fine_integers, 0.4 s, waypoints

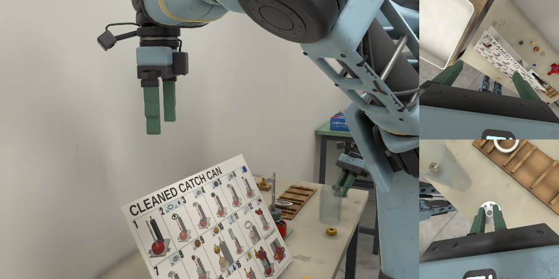R 232 -414 61, 31 42 -85, 80 -59 0, 18. L 402 356 411, 0 0 -100, 40 -92 0, 110. Base. Camera 21 866 515, 48 -85 -21, -87 -49 -2
23201,-41417,6075,-25056,-12631,-7057,1787,40194,35609,41077,-30756,-6349,-43,11000,0,0,0

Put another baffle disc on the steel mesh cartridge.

25020,-37160,14878,-24430,-13418,-6974,1300,40187,35626,41070,-30757,-6349,-44,11000,-7,-1,0
